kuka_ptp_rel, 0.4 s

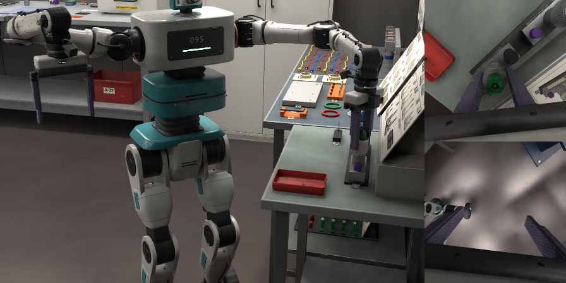R joints 11 105 5 103 108 -102 14, 342 -487 246, 0 0 -100, 0 -100 0, 128. L joints 95 34 -98 53 96 -88 -148, 607 321 106, 0 0 -100, -23 97 0, 46. Torso joints 387. Base. Camera 1883 -815 771, -83 42 -37, 45 89 -1

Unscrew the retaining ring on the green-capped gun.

R: PTP_REL {A1 0.23, A2 -0.21, A3 -0.24, A4 0.11, A5 -0.19, A6 -0.01, A7 0.04}
L: PTP_REL {A1 -0.35, A2 0.10, A3 0.61, A4 0.13, A5 -0.44, A6 -0.09, A7 47.44}
L: GRIP(36.3)
SET_torso({t1 1.1})
